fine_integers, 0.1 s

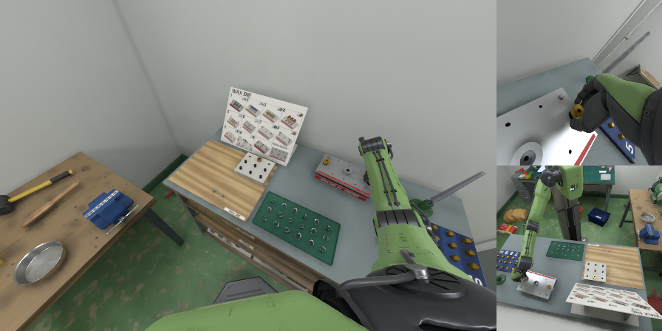R 454 -614 76, 0 -1 -100, -32 -95 1, 30, tips 15 23 124, 23 69 125, 6 68 125, -10 43 56. Base. Camera 126 -12 675, 63 -10 -77, -15 -99 0
45356,-61431,7592,30863,-5089,9,3048,1479,2327,12432,2297,6922,12527,627,6828,12526,-981,4261,5585,0,0,0

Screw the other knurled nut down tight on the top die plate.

45276,-61342,7667,30843,-5224,7,3270,1487,2228,12435,2319,6987,12529,627,7098,12520,-981,4161,6085,-3,0,0
